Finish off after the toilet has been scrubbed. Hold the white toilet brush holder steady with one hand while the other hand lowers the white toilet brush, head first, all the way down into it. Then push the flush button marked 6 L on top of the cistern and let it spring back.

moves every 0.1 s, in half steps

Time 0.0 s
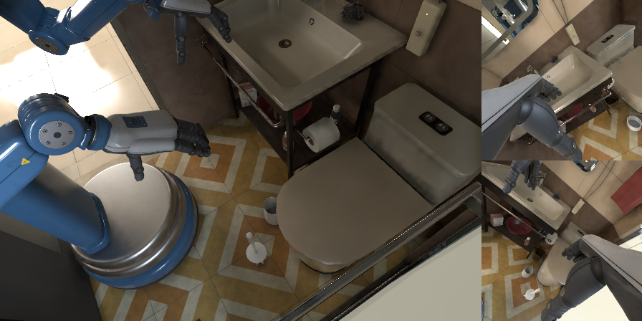C557 R439642342500600500586500551136t521485675i530648677m506649678r482650673l460647646e332589251 L452641441500600500414500449137t521515675i530352677m506351678r482350673l460353646e328622462

R497498500 L497498500
R512504496497500500500t500503501i500497501m500496500r500496500l500497501 L503508490500496500500
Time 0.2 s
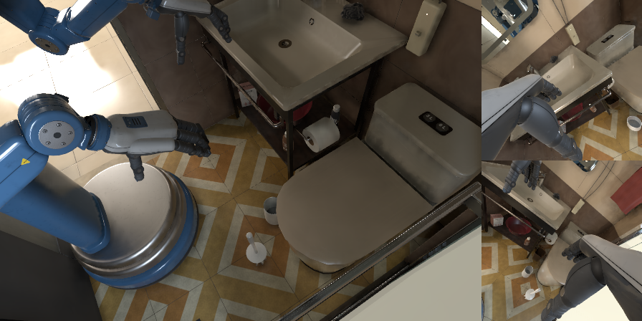C557 R439642342500600500586500551136t521485675i530648677m506649678r482650673l460647646e332589251 L452641441500600500414500449137t521515675i530352677m506351678r482350673l460353646e328622462

R536514491494500499500t500507501i500493501m500493500r500493500l500495503 L514524475498488501500
R559520485492500499500t500510501i500490501m500490500r500490500l500493504 L522546453498478501500
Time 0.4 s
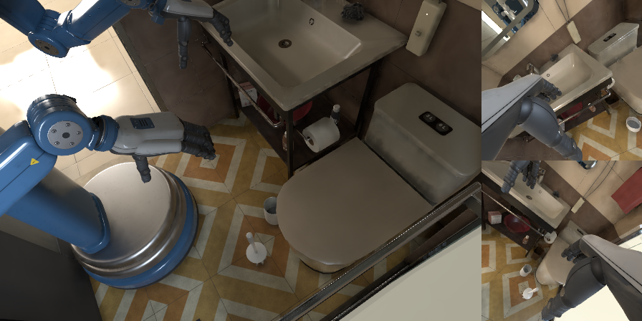C557 R444644341500600497586501551131t521490677i530642678m506644678r482644673l460643648e335590251 L454644438499600499417499444137t521515675i530352677m506351678r482350673l460353646e329623459

R570518480489500498500t500510500i500490500m500490500r500490500 L531564434498472501500e537496447
R567506479485498496500t500510500i500491500m500490500r500490500l501495503 L529576426497468500500e549486478
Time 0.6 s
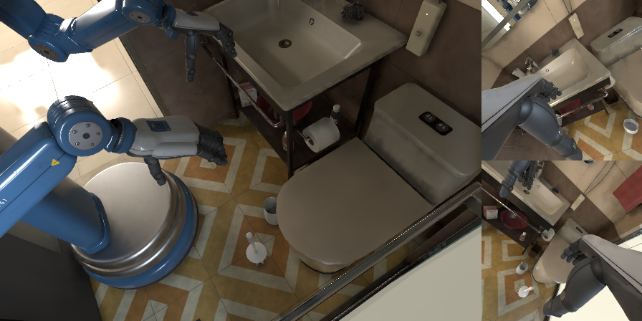C557 R452646338500600493586503551118t521497677i530635678m506637678r482637673l460639650e343592251 L457652431498600498423498436137t521516675i530351677m506351678r482350673l460353646e332622453

R554492485482498493500t500510500i500491500m500489500r500490500l501494503 L527578430499466498500e557480502
R540478490484498492500t500510500i500490500m500489500r500490500l500492503 L518580431498468497500e558478507
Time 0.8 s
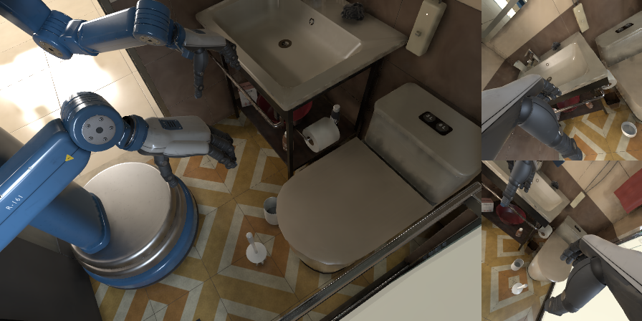C557 R457645336502599487586505551105t521503677i530629678m506630678r482630673l461635652e350594251 L460661423499600498432498427137t521516675i530351677m506351678r482350673l460353646e338620453

R530468490484500489500t500511500i500490500m500489500r500489500l500491503 L517582430495472494500e558478504
R526460491486500488500t500505500i500498500m500496500r500495500l500493502 L514582429495476494500e557474499
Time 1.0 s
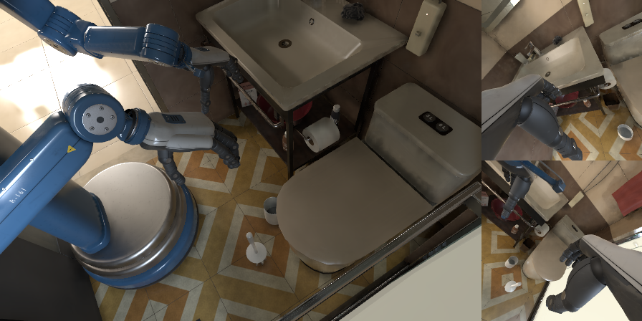C557 R461642335506598482586504551092t521510677i530623678m506623678r482623673l461629654e354595251 L462670416502600496440498420137t521516675i530351677m506351678r482350673l460353646e344618453

R525458494488498487500t500510500i500497500m500498500r500495500l500493501 L516582428496480491500e561472491
R528460494489498488500t499500500i500499500m500498500r500499500 L517572432496484491500e562470489
